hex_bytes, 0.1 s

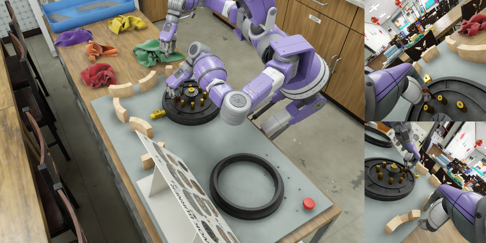R -94 823 1237, 0 100 0, -53 0 -85, 15, tips 15 26 124, 15 68 125, 7 43 74, -10 40 66. L -67 868 976, -2 100 -1, 91 2 41, 0, tips 15 -37 124, 16 -58 125, 6 -45 62, -11 -43 56. Base. Camera 967, -3 73 69, 100 4 0

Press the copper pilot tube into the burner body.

800800800800800800D7F8008008008008008008008008008008008008057FE819800800800FFF800800800800800800800800800800800800800800800
